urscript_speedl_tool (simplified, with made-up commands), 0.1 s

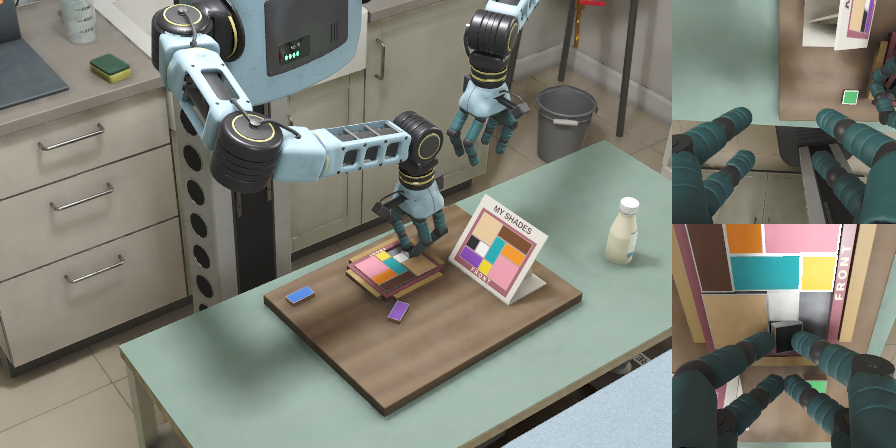R 149 1102 1402, 8 99 6, -61 0 79, 11, tips 19 -14 130, 19 13 131, -19 7 131, -19 -7 131. L 255 978 1507, 0 100 0, -79 0 -61, 45, tips 18 31 131, 19 -31 131, -19 -31 131, -19 30 131. Base. Camera 1154, 0 61 80, 100 0 0

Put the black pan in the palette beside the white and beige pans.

right: speedl(in_tool([0.052, -0.047, -0.086, -0.02, 0.07, -0.26]), a=5)
right: rq_move(215)
right: set_thumb([0.000, 0.000, 0.000])
right: set_index([0.000, 0.000, 0.000])
right: set_middle([0.000, 0.017, 0.001])
right: set_ring([0.000, -0.018, 0.001])
left: speedl(in_tool([0.000, 0.000, 0.000, 0.00, 0.00, 0.00]), a=5)
left: rq_move(152)
left: set_thumb([0.000, 0.000, 0.000])
left: set_index([0.000, 0.000, 0.000])
left: set_middle([0.000, 0.000, 0.000])
left: set_ring([0.000, 0.000, 0.000])
set_base([0.000, 0.000, 0.00])
